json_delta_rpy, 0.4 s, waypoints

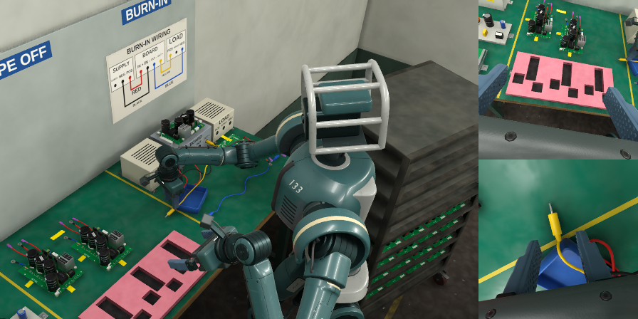R 466 -289 860, -6 -5 -100, 58 -81 0, 40. L 385 215 1185, 63 -50 -59, -62 -78 -1, 110. Base. Camera 364 1038 2116, -7 -78 -62, -100 4 6

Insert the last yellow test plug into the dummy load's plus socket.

{"right": {"position": {"x": 2.7, "y": 3.3, "z": -20.9}, "rotation": {"roll": -0.2, "pitch": 0.8, "yaw": 2.1}, "grip": 0.25}, "base": {"forward": 0.0, "left": 0.1, "turn_left": 0.0}}
